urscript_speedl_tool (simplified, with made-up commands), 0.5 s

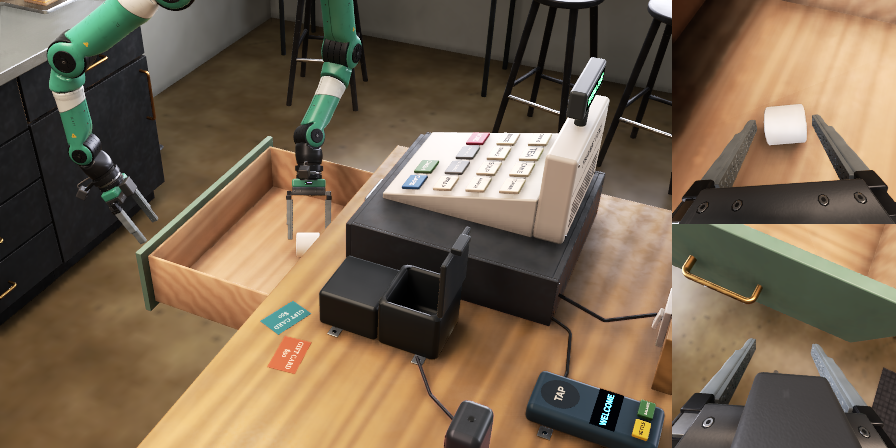R -467 1180 1639, 48 87 -7, -13 0 -99, 80. L -74 1214 1653, -1 82 -58, -100 0 2, 80. Base. Camera 1270, 0 58 81, 100 1 0

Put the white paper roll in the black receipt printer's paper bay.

right: speedl(in_tool([0.000, 0.000, 0.000, 0.00, 0.00, 0.00]), a=5)
right: rq_move(0)
left: speedl(in_tool([-0.004, -0.001, 0.030, 0.00, -0.01, 0.00]), a=5)
left: rq_move(89)
set_base([0.000, 0.000, 0.000])
